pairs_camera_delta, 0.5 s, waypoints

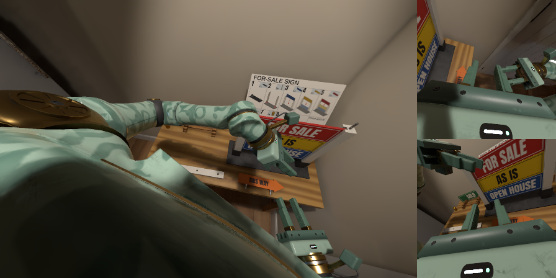R 234 190 415, -6 -74 68, 97 11 20, 36. L 238 78 407, 74 61 29, -28 68 -68, 36. Base. Head 38 58. Camera 717, 0 -53 -85

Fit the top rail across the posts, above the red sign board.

R: position x=+0 y=+0 z=+0 | L: position x=-131 y=+9 z=+132 rotation rx=-4.3 ry=-0.7 rz=-6.1 | base forward=+0 left=+0 turn_left=+0.0
